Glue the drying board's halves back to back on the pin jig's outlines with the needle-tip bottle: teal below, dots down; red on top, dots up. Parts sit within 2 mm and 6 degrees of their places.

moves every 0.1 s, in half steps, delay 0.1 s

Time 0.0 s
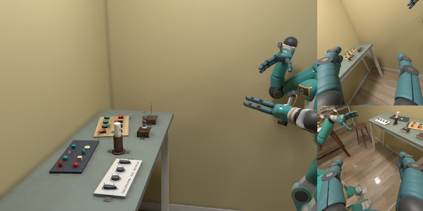C518 R648571622443550435429509569126t500425646i512574647m488574647e678614678 L596587519460507591585540534126t500575645i512426647m488426647e687616470

hold
B501501500
B504504501
B508508503
B513513505
B517517506
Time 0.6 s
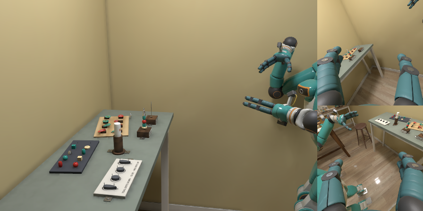C518 R645571621443550434428509569126t500425646i512574647m488574647e673614675 L594587517460507591585540535126t500575645i512426647m488426647e684616468

B521521507
B524524509
B527527510
B529530511
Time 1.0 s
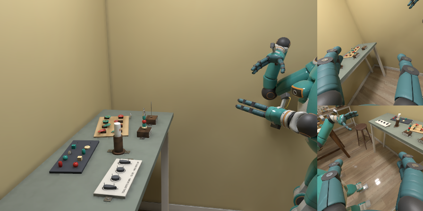C518 R632571613445550433427509567126t500425646i512574647m488574647e658614668 L584587508457507590584540537126t500575645i512426647m488426647e674616462

B532532511
B534534512
B536536513
B537538513
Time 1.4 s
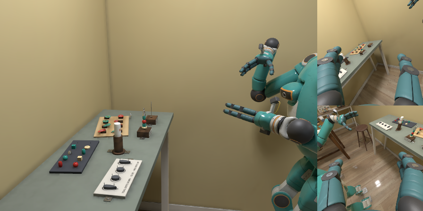C518 R616571603447550432425509565126t500425646i512574647m488574647e642614660 L570587497455507589583540539126t500575645i512426647m488426647e664616454

B538538513
B538538514
B538539514
B537538513
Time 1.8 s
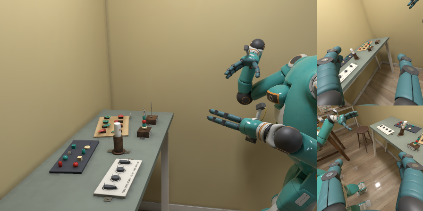C518 R591571588450550429422509561126t500425646i512574647m488574647e612614644 L551587479451507587581540543126t500575645i512426647m488426647e644616439

B536536513
B534535513
B533533512
B530530510
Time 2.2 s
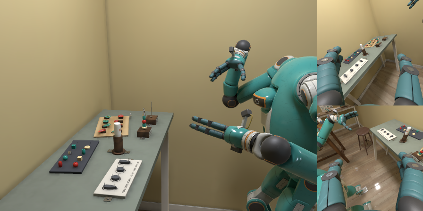C518 R573571575453550427420510559126t500425646i512574647m488574647e595614634 L537587465448507585579540546126t500575645i512426647m488426647e634616430

B527528510
B525525509
B521521508
B518517506
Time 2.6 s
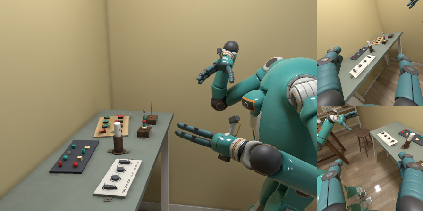C518 R558571563455550426418509556126t500425646i512574647m488574647e578614623 L525587452445507583578540548126t500575645i512426647m488426647e623616420

B514514505
B510510503
B505505502
hold
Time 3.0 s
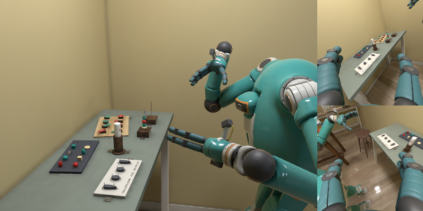C518 R550571556456550425417510555126t500425646i512574647m488574647e569614617 L518587445444507582577540549126t500575645i512426647m488426647e617616415

hold
hold
hold
hold
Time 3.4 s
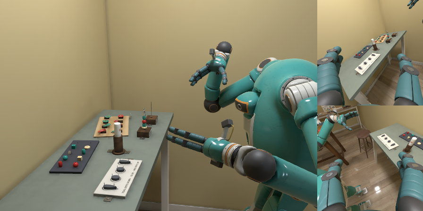C518 R550571557456550425417509555126t500425646i512574647m488574647e569614617 L519587445444507582577540549126t500575645i512426647m488426647e617616415

hold
hold
hold
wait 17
R498502508t500506500i500494500m500494500e504502513 L501500507t500493500i500507500m500507500
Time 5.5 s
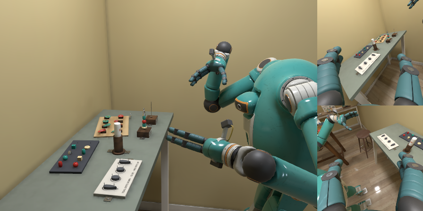C518 R550571557456550425417509555126t500425646i512574647m488574647e569614617 L519587445444507582577540549126t500575645i512426647m488426647e617616415

R496506516t500512500i500488500m500488500e509504530 L500500518t500488500i500512500m500512500
R492510529t500511500i500489500m500489500e520508549 L499502533t500489500i500511500m500511500
R488514541t500509499i500490499m500490499e530510563 L498502544t500491500i500511500m500511500
R487516547t500507499i500490499m500490499e538510569 L498502551t500493500i500511500m500511500
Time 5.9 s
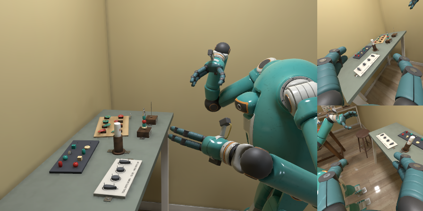C518 R549573563456550425417509555105t500438646i512560647m488560647e573616626 L519587452444507582577540549105t500562646i512440647m488440647e618617416

R488516545t500506500i500489500m500489500e538508565 L499502549t500494500i500511500m500511500
R491510534t500506500i500488500m500488500e531504550 L499502536t500494500i500511500m500511500
R493506521t500507500i500487496m500487496e521500533 L500502522t500494500i500511497m500511497
Rt500508500i500488492m500488492e511500517 Lt500493500i500511493m500511493
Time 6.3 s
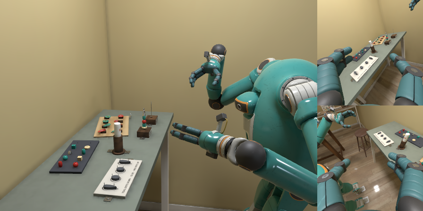C518 R547576570456550425417509555082t500446646i512545646m488545646e580617638 L519587460444507582577540550083t500554646i512454646m488454646e618618417

Rt500508500i500486485m500486485 L501500503t500492499i500513486m500513486
R500500500t500508497i500490488m500490488 Lt500491497i500511487m500511487
Rt500509493i500497493m500497493 L500500500t500491493i500504493m500504493
Rt500509490i500499498m500499498 Lt500491490i500502496m500502496
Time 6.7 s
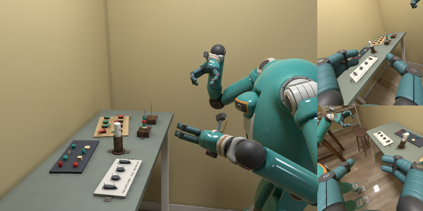C518 R546576571456550425417510555057t500457643i512531631m488531631e580617638 L519587460444507582577540550057t500543643i512468632m488468632e618618417

Rt500511487 Lt500489487
R496498498501500503500t500511496i500497499m500497499 Lt500489495i500503499m500503499
R491494495499502506500t500497504i500499500m500499500 Lt500503503i500501500m500501500
R485488494499502511500t500498501e498492508 Lt500502500
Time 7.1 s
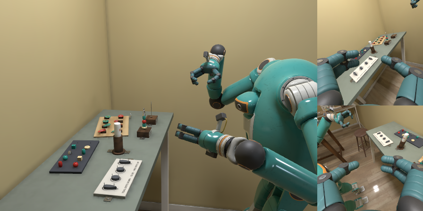C518 R545575570455549425417508555045t500467635i512530631m488530631e580617638 L519587460444507582577540550045t500533635i512470631m488470631e618618417

R479484493502504514500t500502495i500499499m500499499e497486514 Lt500499495
R471480494503504520500t500511494i500493497m500493497e495484513 Lt500494497i500504499m500504499
R464474491502506526500t500502496i500501500m500501500e497484514 Lt500501500i500499500m500499500
R460468490503506533500e497480519 Lt500500498i500499500m500499500
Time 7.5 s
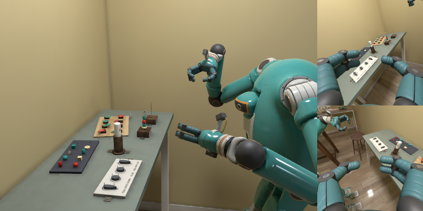C518 R539571569446543428419495558038t500472630i512527629m488527629e579613641 L519587460444507582577540549043t500532632i512472630m488472630e618618417

R458460490505506539500e496476521
R455456490508508545500e496474521 Lt500499498
R454450489510508550500e497470523
R455444490513506557500e500468527
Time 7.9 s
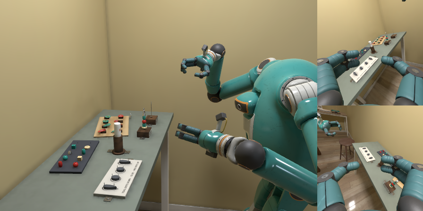C518 R529561566431527433428466560045t500468630i512530631m488530631e578607646 L519587460444507582577540549045t500532630i512470630m488470630e618618417

R460440490518506561500e500464527
R465436489523506568500e501462528
R475434487527506575500e503460529
R487434482532504577500e505458530
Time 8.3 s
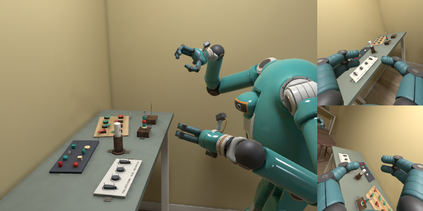C518 R521547564421500439458426553045t500468630i512531631m488531631e578598652 L519587460444507582577540549045t500532630i512470630m488470630e618618417

R501438476538502583500e507454531
R515446472545500587500e510452532
R527462465549498588500e513454532
R540476458554494591500e516450531
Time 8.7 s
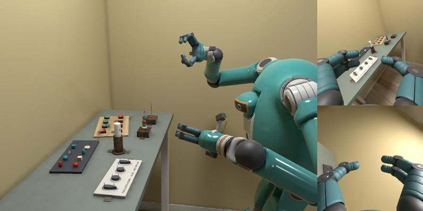C518 R524534558430473434515404524045t500468630i512531631m488531631e580588659 L519587460444507582577540549045t500532630i512470630m488470630e618618417

R551494454560492592500e518448530
R562508454559490594500e516450526
R575510456557484595500
R581514457558480597500
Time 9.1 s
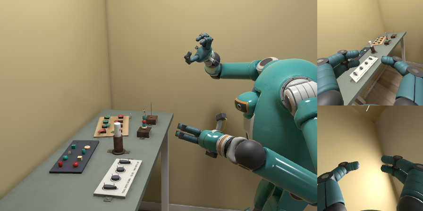C518 R537535547459467415575435489045t500468630i512531631m488531631e583577664 L519588460444507582577540550045t500532630i512470630m488470630e618618417

R583524462557478599500
R576546472556478597500
R565566484558476596500
R548582498561476590500e508464506
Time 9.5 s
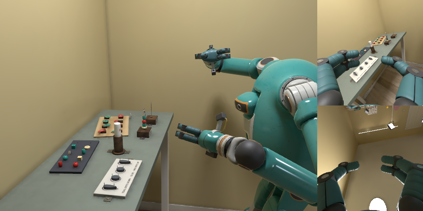C518 R555545541493490401599508492045t500468630i512531631m488531631e585568666 L519587460444507582577540549045t500532630i512470630m488470630e618618417

R529596513562476584500e507468504
R512602529564476581500e509466505
R497602546565476574500
R484598561566476568500
